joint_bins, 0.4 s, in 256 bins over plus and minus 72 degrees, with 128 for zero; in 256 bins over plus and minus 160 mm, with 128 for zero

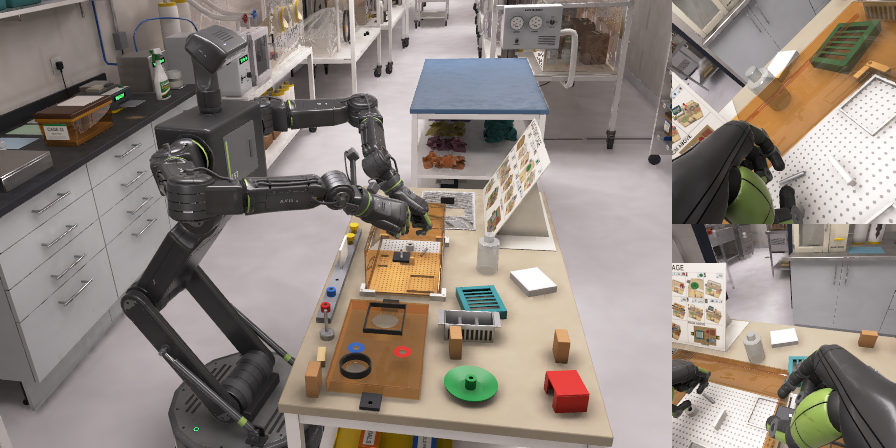R joints 104 51 -107 93 113 -33 36, 567 -128 1036, -11 63 -76, 99 17 -1, 11, tips 15 28 124, 15 65 125, 6 44 75, -10 40 66, -21 39 59. L joints 91 31 -105 99 50 -67 82, 554 100 892, 0 0 -100, -100 -3 0, 9, tips 18 -29 106, 18 -63 107, 6 -43 74, -10 -40 66, -21 -39 59. Torso joints 405. Base. Camera 931 -1363 1665, -34 83 -44, 93 36 -5

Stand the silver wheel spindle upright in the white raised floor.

128 128 128 128 128 128 128 30 128 128 128 128 128 128 128 128 128 128 128 128 128 128 128 127 128 128 125 128 131 125 18 128 126 129 127 126 129 128 128 128 128 128 128 127 128 128 128 128 128 128
